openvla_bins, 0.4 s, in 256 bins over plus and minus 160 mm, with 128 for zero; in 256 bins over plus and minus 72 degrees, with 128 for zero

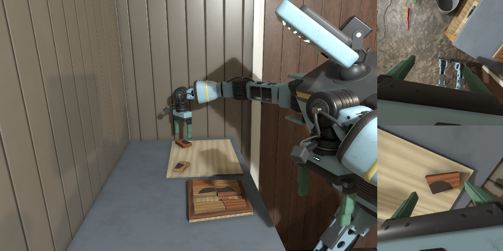R -29 40 1505, 4 96 27, -56 -20 80, 109. L 282 165 605, 4 96 29, -29 -26 92, 110. Base. Camera 545, -4 -96 -28

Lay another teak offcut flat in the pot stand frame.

127 130 135 129 128 128 252 128 128 128 128 128 128 255 128 128 128
